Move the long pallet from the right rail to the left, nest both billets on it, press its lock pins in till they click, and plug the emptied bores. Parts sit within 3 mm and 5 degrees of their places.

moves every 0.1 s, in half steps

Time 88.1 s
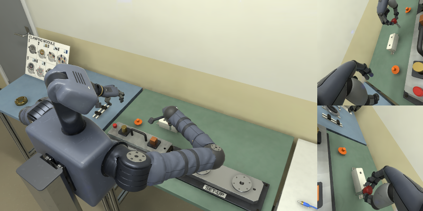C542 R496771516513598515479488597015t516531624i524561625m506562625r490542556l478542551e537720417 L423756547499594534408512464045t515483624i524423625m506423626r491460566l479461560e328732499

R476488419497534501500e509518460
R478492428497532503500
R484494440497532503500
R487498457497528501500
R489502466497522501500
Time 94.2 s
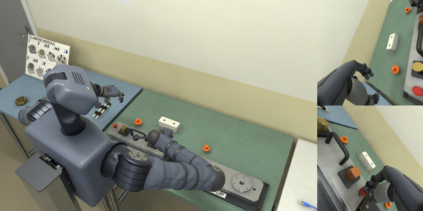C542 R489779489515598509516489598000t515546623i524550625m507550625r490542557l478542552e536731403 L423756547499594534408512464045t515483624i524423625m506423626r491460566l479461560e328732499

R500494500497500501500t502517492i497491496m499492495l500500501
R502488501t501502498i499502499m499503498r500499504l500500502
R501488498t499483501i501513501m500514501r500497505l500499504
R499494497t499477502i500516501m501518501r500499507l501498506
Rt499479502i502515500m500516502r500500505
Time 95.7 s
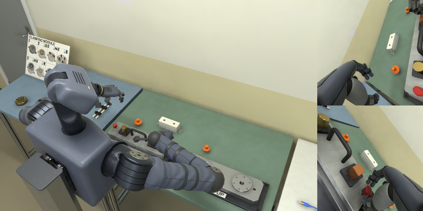C542 R489784489515599508516490598032t515523624i523570625m506570626r490540566l478539559e535733403 L423756547499594534408512464045t515483624i524423625m506423626r491460566l479461560e328732499

R500502500500502500500
hold
Rt500506500i500495500m500494500
hold
Ri500495500m500494500
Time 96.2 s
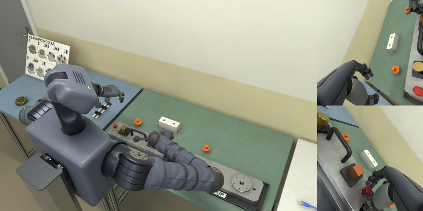C542 R489784489515599508517490598023t515528625i523566625m506565626r490540566l478539559e534733403 L423756547499594534408512464045t515483624i524423625m506423626r491460566l479461560e328732499

Ri500495500m500494500
Rt500499500i500495500m500494500
Ri500495500m500496500
Rt500503500i500499500m500498499
Rt501509498i500499499m500497498r500500499
Rt501513497i499497499m500495498r500500497l500500498
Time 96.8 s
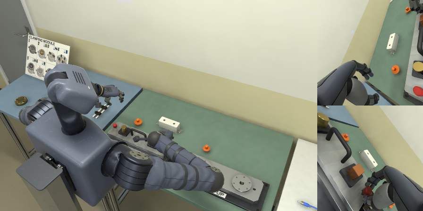C542 R489783490515599508517490598019t515528625i524562626m506561626r490540566l478539559e534733403 L423756547499594534408512464045t515483624i524423625m506423626r491460566l479461560e328732499

R500498500t501514496i499495498m500494497l501500497
R499494502r500500497
Ri499494498m499493497r500500497l501501498
R499492502l501500498
Rr500500497l500500498
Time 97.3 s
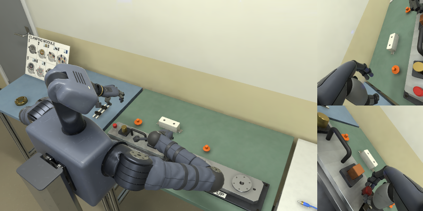C542 R489783490515599507517490598017t515529624i523561625m506561626r490540561l479540555e534733403 L423756548498594534408511464045t515483624i524423625m506423626r491460566l479461560e328732499

hold
Rr500501497l500500498
hold
Rt500507499i500497500m500497499r500500499
Rt500501500i500501500m500501500r500499501l500500501
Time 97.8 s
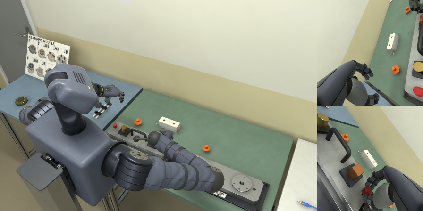C542 R489783490515599508517490598017t515529625i523561625m506560626r490541558l479540553e534733403 L423756548498594534408511464045t515483624i524423625m506423626r491460566l479461560e328732499

Rt500499500i500502500m500502500
Rt500498500i500503500m500503500r500500501
Rt500497500i500504500m500504500
Rt500495500i500506500m500508500r500500502l500500502
Rt500497500r500500503
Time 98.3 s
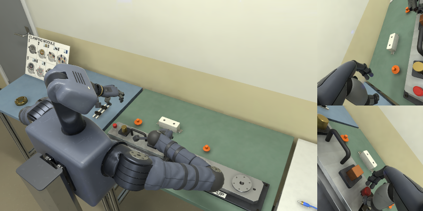C542 R489782490515599508517490598027t515524625i524566625m506566626r490540560l478540554e535733403 L423756547499594534408512464045t515483624i524423625m506423626r491460566l479461560e328732499

Rr500500504
Rt500501500r500501503l500500502
Rr500501503
R501492498r500500502 L504504500t500497500i500501500m500502499
R501474498l500500502e508484506 L512514503500506500500t500493500i500503500m500504499r499499499l500500499
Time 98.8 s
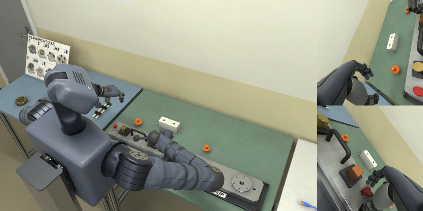C542 R489782490515599508517490598031t515524625i524569625m506570626r490541565l478540557e535733403 L424757547499594534408512464045t515483624i524423625m506424626r491460566l479461560e328732499

R513462501500498500500r500500501 L522524505500510500500t500498500i500501500m500501500r499500500l500499500
R533464504498496499500l501499502 L528530506500512500500t500495499i500503499m500503499l500500499
R554476507497490497500t500499500i500501500 L534536507499516497500t499500500i500502500m500502500r500500501l500500501
R564492509497482492500 L539542507499518497500t500496500i500502500l500500499
R573508509496474489500i500502500m501501500 L541546507498518499500t500493499i500503500m500502500r500499498l500500498
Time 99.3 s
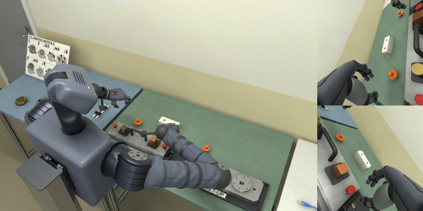C542 R499775491518598507508491599032t515523625i524570625m506570626r490541566l479539560e540724400 L432766549504594533404512476035t515478624i524427625m506428625r490460566l479461560e334737501

R583516511496470489500i500501500 L542546508498520499500t500501500i500501500m501500500r501500500l501500500
R593518514496472489500t500499500i500501500 L542546508499520497500r500500501l500500501
R597522514496474489500 L542546508499520497500
R594524512496472489500i500501500m500501500e516460490 L536542508498520499500
R587524511496470489500 L530534507498520499500
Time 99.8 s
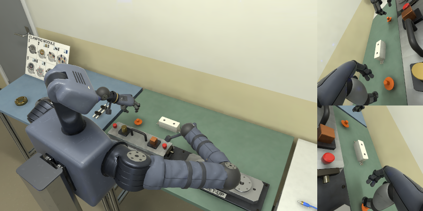C542 R525780495525596509480496598034t514522625i524571625m507571626r490541566l479539560e546714394 L443779551510595530401512495035t515478624i524428625m507428625r490460566l478461560e344741504

R579522510496472489500 L524532504499516497500
R571522508497478492500 L521534503499510497500m499500500
R558522507498484495500 L516530503
R543526507 L510526502500502500500
R527522504501496498500 L506518501
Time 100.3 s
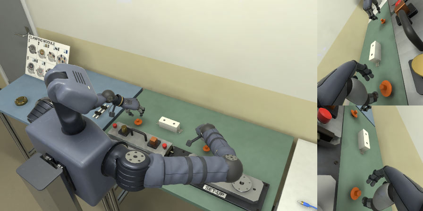C542 R543787497529595512463500593035t514522625i524572626m507572626r490541566l479539560e547709398 L449787553514595528401513504036t515478624i524428625m506428625r490460566l478461560e349743504

R511510501
L498502499
hold
hold
hold
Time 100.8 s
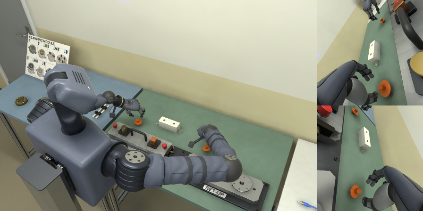C542 R544788498530595512462500593035t514522625i524572626m507572626r490541566l479539560e547709398 L449788553514595528401513504036t515478624i524428625m506428625r490460566l478461560e350744504

R500516500t501501500i500498500m500498500 L500514500t500498500i500502500m500502500
R498532499t501504500i500496500m500496500 L500528500t501496500m500501500r500500499l501500499
R498534499t501506499i500498500m500497499 L501530498t500497500i500503500m500502500l501500500
R500528500500502500500i500497500m500496500 L500528500i500501500m500501500
R501526498t500504499m500498499 L500526500t500495499i500503500m500503500r500500499l500500499
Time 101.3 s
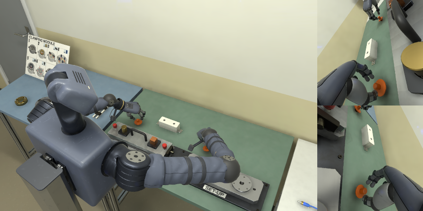C542 R544795497530595512463500593026t516527624i524569626m507568625r490541566l479539560e545712399 L449795553514595528401513504030t515475624i524431625m506430625r490460566l479461559e351745503

R500522500500500500500t500506499i500496499m499496499r500500498l500501498 L500522500t500497500i500504500m500504500r500500501l500500501
R498514499t499500500i500499500m500499500r499500500l500501500 L500512500m500504500
Rt500503499i500497499m500497499r500500499l500500499 L500504500t500499500i500501500m500501500r500500501l500500501
R500500500t500499500i500501500m500501500r500500501l500500501 Li500501500m500501500
Rt500504499i500498499m500498499r500500499l500500499 Lt500498500i500501500r500500499l500500499
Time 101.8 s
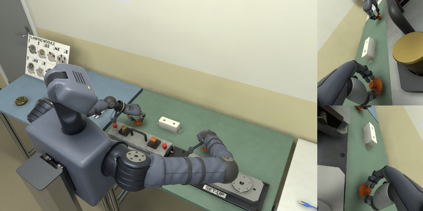C542 R544798497530595512463500593019t515531623i524565625m506565624r490541565l479539559e545714400 L449798553514595528401513504023t515472624i524434625m506433625r490460567l479461560e351746502

Rt500501501i500497501m500497501r500500501l500500501 Li500503500m500502500
Ri500497501 Lt500497500i500504500m500504500
Rt500501501i500497501m500497501 Lt500497500i500505500
Rt500503500i500494500m500495500 Lt500497500i500505500m500504500
Rt500504500i500494500m500495500 Lt500497500i500505500m500504500
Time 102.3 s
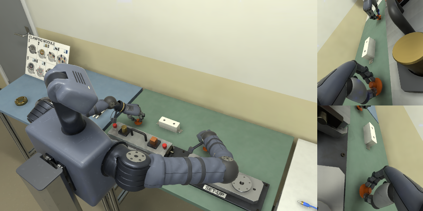C542 R544798497530595512463500593014t515533624i524561626m506561626r490541566l478539560e545714400 L449798553514595528401513504014t515468624i524440625m506438625r490460566l478461559e351746502

Rt500499500i500494500m500500499 Lt500497500i500505500m500504500
Rt500501499i500497499m500498499 Lt500502500m500499500
Rt500506498m500496498l501500499 Lt500497499i500501499m500501499
Rt501512497i499497498m500494498r500500497l501500497 Lt501491497i499502498m500503498r500500498l501500498
Rt501511498m500496499 Lr500500497
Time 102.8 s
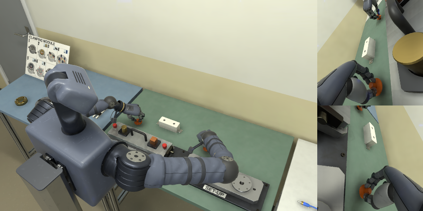C542 R544798497530595512463500593011t515533624i524557625m507559625r490541565l479539559e545714400 L449798553514595528401513504012t515468624i524443625m506440625r490460565l479461559e351746502

Rt500509498r500500497 Lt500494498i499502499m500502499r500500497l501500497
Ri499496499m499495498r500500497l500500498 Lt500494499i499503499m500503499r500500497
Rl500500498 Lr500500497l501500498
Rm499494498r500500497l501501498 Lr500500497l500499498
R500496500t500509497r500500497l501501498 L500496500r500500497l500499498
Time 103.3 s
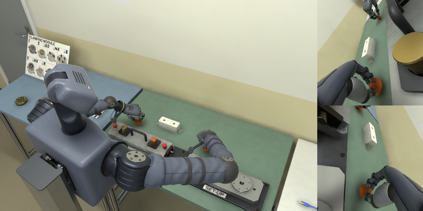C542 R544798497530595512463500593010t515534624i524558626m506560626r490540561l479540555e545714400 L449798553514595528401513504011t515467624i523442625m506440625r490460561l479461555e351746502

R500492500l500501498 L500492500
R500482500t500510497i499495498r500501497l500500498 L500482500r500499498l500499498
R500474500l500500498 L500474500
R500466500m500494497l500501498 L500466500
R500464500r499501499e509476495 L500464500r500499499l500499499
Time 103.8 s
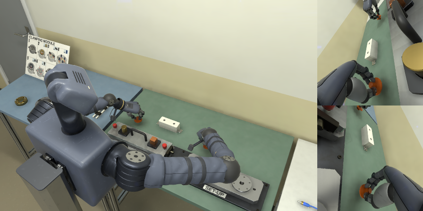C542 R544793497530595512463500593010t515534624i524557625m506559626r491541557l479541552e546712399 L449792553514595528401513504011t515467624i523442625m506440625r490459558l479459552e350745503

R501476498 L500476500
hold
Rt500511497r500501499 Lr499499499
hold
Rt500512496 L501498498
R504498491500502500500 L505480494
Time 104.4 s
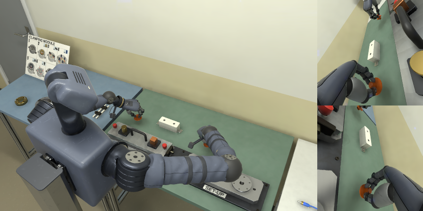C542 R544790497530595512463500593010t515534624i524557625m506559625r490543556l478541551e547709398 L449789553514595528401513504011t515467624i523442625m506440625r490458557l478458552e350744504

R510496483500504500500 L514460484502502501500
R514494474500504500500 L531454466502504501500
R518494466500506500500 L549458445499504502500
R523494460499506502500 L561468433499508502500e543520498
R524492456499508502500 L565476429500514500500
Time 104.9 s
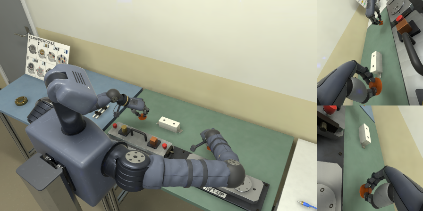C542 R548788489530595510467500594010t515534624i524557625m506560626r490543556l478541551e548708391 L460779542514595528401512508011t515467624i523442625m506440625r490458557l478458552e356746505

R525490454500508500500 L565484429500518500500
R526492453500508500500 L565490429500520500500
R526492453499508502500 L568492428500518500500
R526492453499508502500 L568494428500516500500
R529492452500510500500 L566496427499514502500
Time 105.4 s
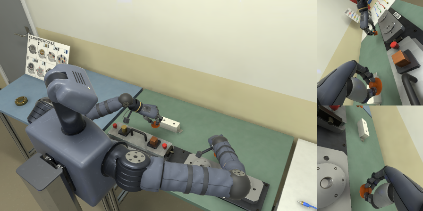C542 R556786476530595508475500597010t515534624i524557625m506560626r490543556l478541551e549705378 L478776522518595525404512524011t515467624i523442625m506440625r490458557l478458552e371750504

R527492451500510500500 L566496427500512500500
R524490452499508502500 L566496427500512500500
R524490452499508502500 L566496427500512500500
R526492453500508500500 L568496428500512500500
R526492453499510502500 L568496428500512500500
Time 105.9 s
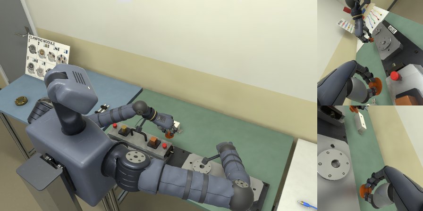C542 R563783463530595505483500599010t515534624i524557625m506560626r490543556l478541551e548701366 L497775501520595523407511535011t515467624i523442625m506440625r490458557l478458552e390752500

R527492451499510502500 L566494427500514500500
R528492453500510500500 L566496427502514501500
R524494456500512500500 L565498429502514501500t500493498i500503500
R523494460499512502500 L565500431500518500500m500504499r500499499
R518496464499512502500 L558502436500520500500t500491497
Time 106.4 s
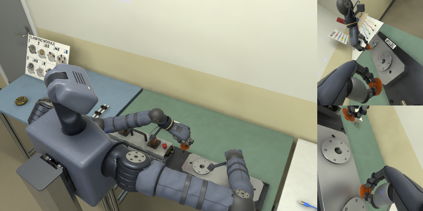C542 R570782450529596502494500600010t515534624i524557625m506560626r490543556l478541551e545698356 L516774481522595521413510549011t515467624i524442626m506440625r490458556l478458552e410750494

R515498472500510500500 L549504445500518500500t500490497i499504498m500505498l500500499
R513498475500506500500 L540504457500512500500e539476496
R513500477 L534506463t500490497i499505498m500507497e532472506
R513502477 L530510468m500506498e529476504
R513502477 L528514467e529478500
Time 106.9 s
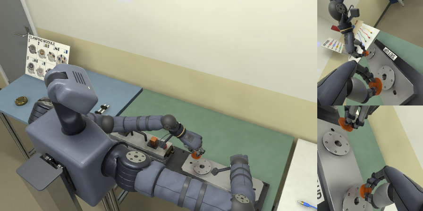C542 R574782443529596500499500600010t515534624i524557625m506560626r490543556l478541551e544696352 L528776469523595519418509556010t515466624i524443625m506440625r490457556l478458551e422744492

R513504477 L528518469499502497500e528478497
R512508479500502500500 L527522470e525482494
R507512484 L517530481e519486498
R504514491 L509532489500502500500e513486501
R502508496 L503522497e505492502
